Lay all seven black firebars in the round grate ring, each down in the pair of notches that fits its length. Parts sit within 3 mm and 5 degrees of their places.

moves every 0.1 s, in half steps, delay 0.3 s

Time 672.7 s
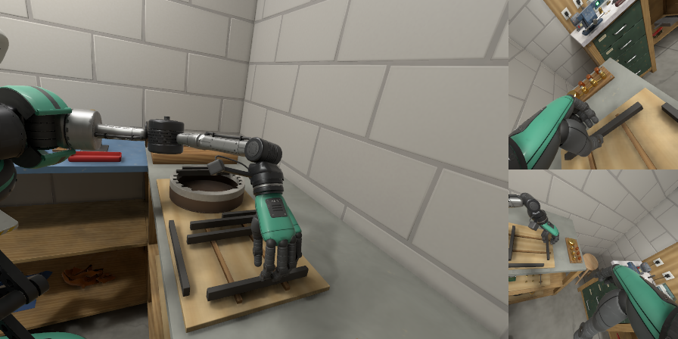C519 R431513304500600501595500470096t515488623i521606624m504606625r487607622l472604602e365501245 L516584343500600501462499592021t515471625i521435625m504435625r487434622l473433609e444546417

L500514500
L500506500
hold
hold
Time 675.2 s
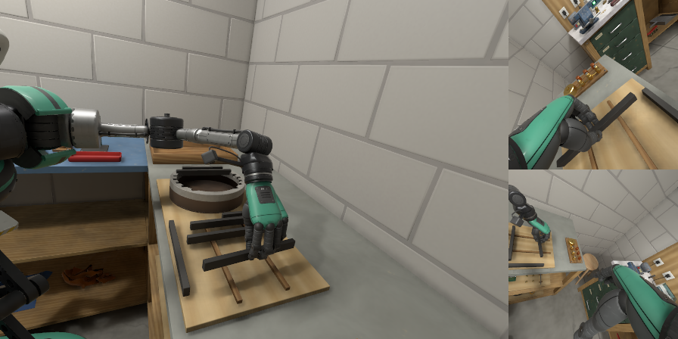C519 R431513304500600501596501470096t515488623i521606624m504606625r487607622l472604602e365501245 L510582356500600503462498593007t516464625i521441626m504443625r488445622l472446609e440546431

L455480594505502503500e451494562
L455482594505502503500e448492559
L455480594503502503500e447494554
L455482594505502505500e446498548
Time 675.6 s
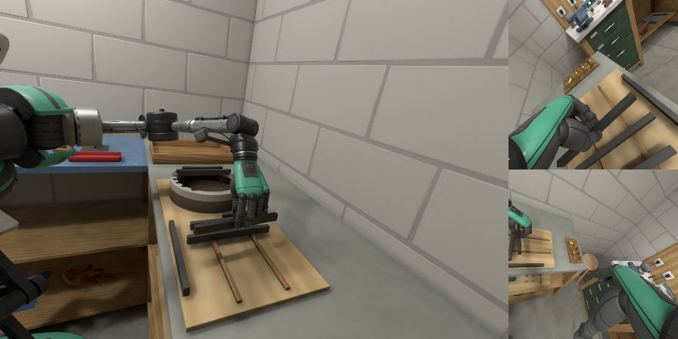C519 R431513304500600501596501470096t515488623i521606624m504606625r487607622l472604602e365501245 L501577376498600506463494593007t516464625i521441626m504443625r488445622l472446609e431545447

L455480594505504505500
L455482594505504503500
L455486596505502503500
L455484594505502503500
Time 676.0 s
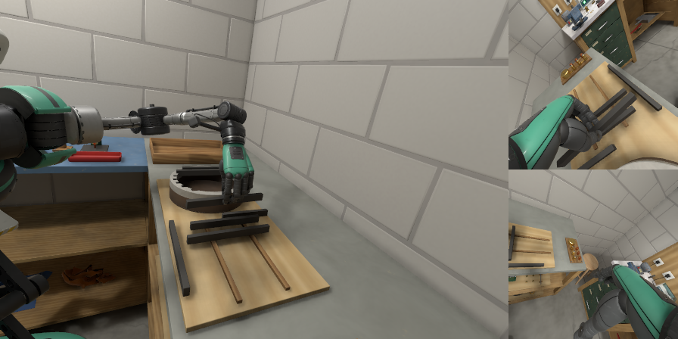C519 R431513304500600501596501470096t515488623i521606624m504606625r487607622l472604602e365501245 L492574396496600509464490593007t516464625i521441626m504443625r488445622l472446609e419545459

L455484594505502503500t499484494r500503499
L458488592505502503500
L458490590505502503500
L461496581
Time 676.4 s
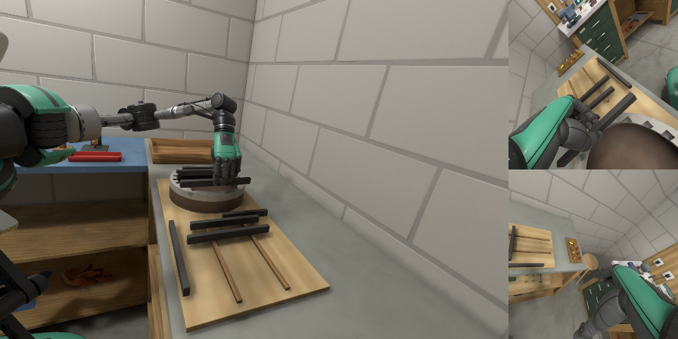C519 R431513304500600501596500470096t515488623i521606624m504606625r487607622l472604602e364501245 L482571417494599512467487593007t516464625i521441626m504443625r488445622l472446609e407544467

L469500566503502503500
L478506544e481508510
L490510522501500502500
L496508507
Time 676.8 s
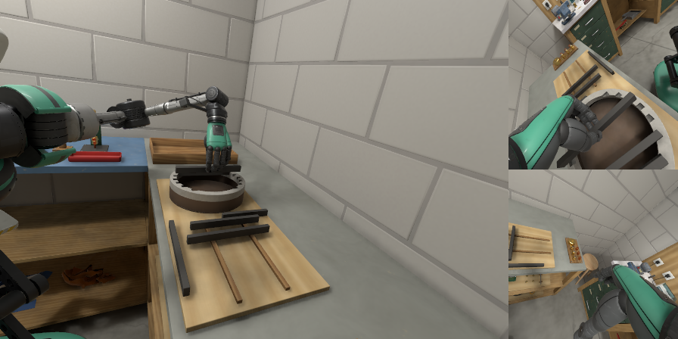C519 R431513304500600501596500470096t515488623i521606624m504606625r487607622l472604602e364501245 L473570436492599515468484593007t516464625i520441626m504443625r487445622l472446609e396545472

L498502501
hold
hold
hold
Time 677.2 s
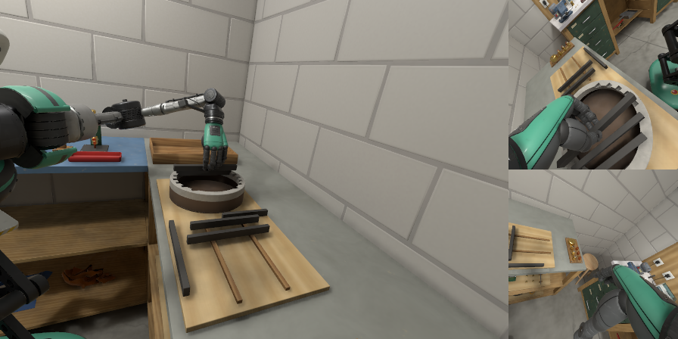C519 R431513304500600501595500470096t515488623i521606624m504606625r487607622l472604602e365501245 L470572442491598516469482593007t516464625i520441626m504443625r487445622l472446609e392546473

Lt498484494i500510497m501506497r501504498
hold
hold
L500506498508504500500r500502499
L503514497514508502500
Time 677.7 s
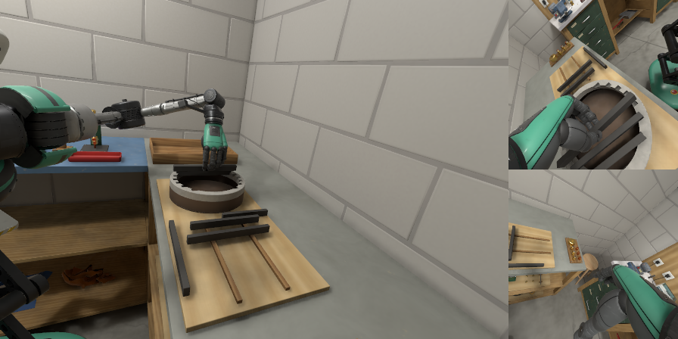C519 R431513304500600501596500470096t515488623i521606624m504606625r487607622l472604602e365501245 L470572442491598516469482593007t516464625i521441626m504443625r487445622l472446609e392546473

L503514497510508502500
L500510498
L498508500
L498506501
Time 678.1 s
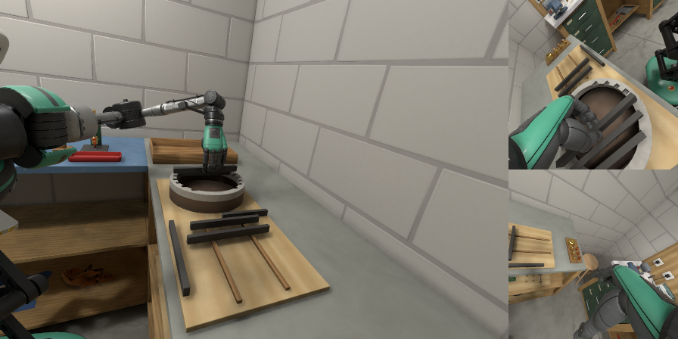C519 R431513304500600501596500470096t515488623i521606624m504606625r487607622l472604602e365501245 L471574442491597521471477593007t516464625i521441626m505443625r488445622l472446609e393546473

L500502500
L502500500
L505500497
L503500495
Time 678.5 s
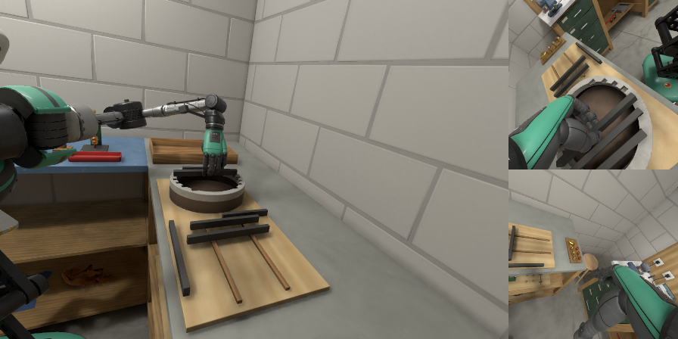C519 R431513304500600501596500470096t515488623i521606624m504606625r487607622l472604602e365501245 L471577442491597522473476593007t516464625i521441626m505443625r487445622l472446609e394546472

L501500496495500497500
L499498498489500493500
L498500501482500491500
L497502505478500490500
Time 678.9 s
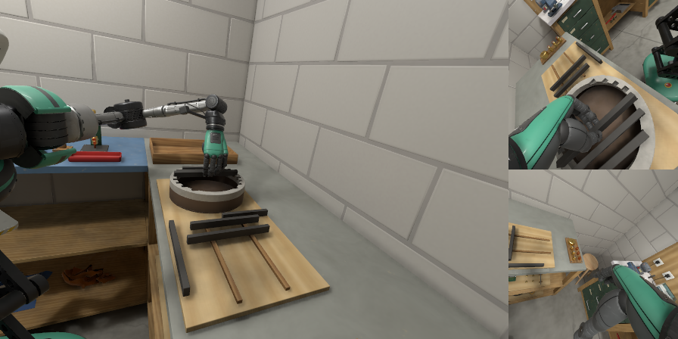C519 R431513304500600501596500470096t515488623i521606624m504606625r487607622l472604602e365501245 L471577442491597523473476593007t516464625i521441626m505443625r487445622l472446609e394546472

L496504507478500490500
L497504505482500491500
L497502503489500495500
hold
